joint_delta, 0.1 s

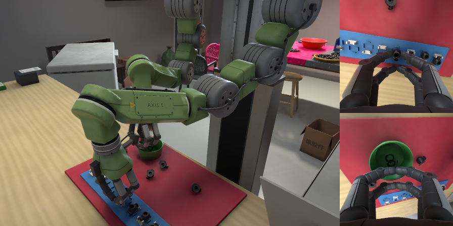R joints -18 -35 62 86 145 125 69, 416 -47 53, 17 22 -96, 2 97 22, 0, tips 18 -7 131, 18 5 131, -18 5 130, -18 -5 130. L joints -13 29 27 48 58 -142 -13, 589 70 57, -10 -1 -99, -13 99 0, 15, tips 18 16 147, 18 -16 147, -18 -6 144, -18 9 144. Torso joints 691. Base. Camera 808 474 508, -62 -64 -45, -72 70 0

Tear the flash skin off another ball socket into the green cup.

Rt500499500 L493483482543463531435485t500493498i501511496m500500500r500500500 B500500500
